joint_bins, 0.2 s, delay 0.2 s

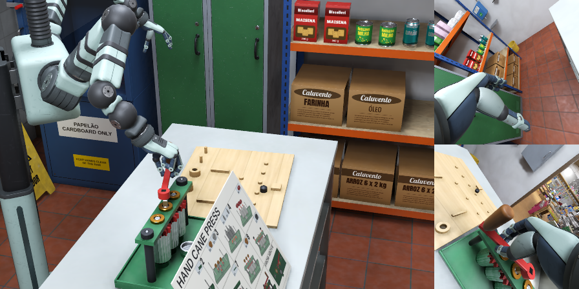R joints 144 22 -91 120 -69 -2 -33, 275 -548 197, 3 4 -100, 91 -41 1, 12, tips 13 26 105, 20 50 106, 5 51 105, -8 36 47. L joints 151 54 44 119 60 0 -31, 489 276 246, 0 0 -100, -100 0 0, 81, tips 13 10 103, 18 -89 104, 3 -89 105, -11 -90 102. Torso joints 786. Base. Camera -88 -1901 1013, 31 83 -47, 93 -36 -3

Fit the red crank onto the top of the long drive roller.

128 129 129 127 128 128 129 0 128 128 128 128 128 128 128 128 128 128 128 128 128 128 128 128 128 128 128 255 128 128 128 128 128 128 128 128 128 128 128 128 128 128 128 128
